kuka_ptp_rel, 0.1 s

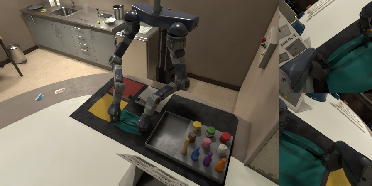R joints -6 47 -62 54 18 -51 48, 574 105 20, -2 10 -99, 97 26 1, 2, tips 15 37 122, 23 44 124, 6 65 123, -10 43 56, -22 42 51. L joints 66 22 -67 87 16 -58 16, 526 283 19, 3 -10 -99, -98 -20 -1, 3, tips 15 -33 123, 23 -44 123, 6 -58 122, -10 -43 56, -22 -42 50. Torso joints 791. Base. Camera 1011 797 989, -51 -53 -67, -69 72 -4

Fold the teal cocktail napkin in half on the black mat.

R: PTP_REL {A1 0.19, A2 0.07, A3 0.07, A4 0.68, A5 0.02, A6 -0.63, A7 -0.06}
R: GRIP(0.4)
L: PTP_REL {A1 -0.09, A2 0.17, A3 0.14, A4 0.52, A5 0.07, A6 -0.61, A7 0.13}
L: GRIP(3.0)
